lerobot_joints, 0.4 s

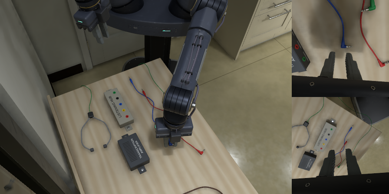R joints -3 27 18 83 -19 78 -44, 483 -126 1084, -3 15 -99, -93 35 8, 20. L joints -7 77 -2 33 -19 67 26, 701 124 842, 9 -1 -100, -23 97 -3, 20. Torso joints 522. Camera 1097 97 1667, -57 -8 -82, -14 99 0
{"right_j1.pos": -3.3, "right_j2.pos": 26.6, "right_j3.pos": 18.0, "right_j4.pos": 83.0, "right_j5.pos": -18.9, "right_j6.pos": 77.8, "right_j7.pos": -43.7, "right_grip.pos": 19, "left_j1.pos": -6.9, "left_j2.pos": 77.0, "left_j3.pos": -2.2, "left_j4.pos": 33.4, "left_j5.pos": -19.3, "left_j6.pos": 67.3, "left_j7.pos": 25.9, "left_grip.pos": 18, "t1.pos": 522.4}

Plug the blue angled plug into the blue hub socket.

{"right_j1.pos": -3.2, "right_j2.pos": 26.5, "right_j3.pos": 18.0, "right_j4.pos": 83.1, "right_j5.pos": -18.9, "right_j6.pos": 77.8, "right_j7.pos": -43.8, "right_grip.pos": 19, "left_j1.pos": -6.9, "left_j2.pos": 76.5, "left_j3.pos": -2.3, "left_j4.pos": 35.0, "left_j5.pos": -19.2, "left_j6.pos": 66.9, "left_j7.pos": 26.6, "left_grip.pos": 18, "t1.pos": 522.4}
